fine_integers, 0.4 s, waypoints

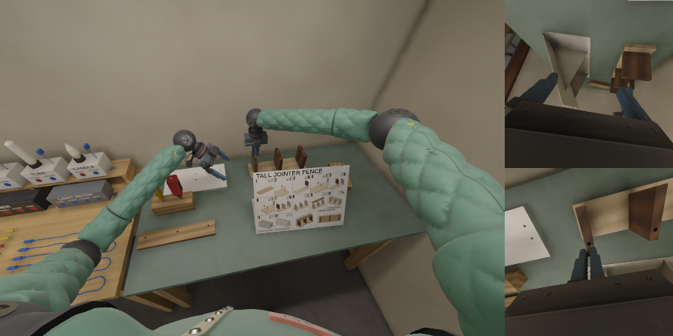R 870 39 181, 0 -1 -100, 25 -97 0, 6. L 713 166 230, 1 -70 -71, 100 1 0, 110. Base. Camera 146 9 860, 67 4 -74, 7 -100 0
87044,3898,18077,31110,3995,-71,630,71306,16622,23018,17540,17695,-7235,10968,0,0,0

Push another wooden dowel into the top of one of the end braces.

86987,3990,17821,31112,3996,-70,0,71313,16612,23013,17536,17690,-7239,10968,0,-3,-4
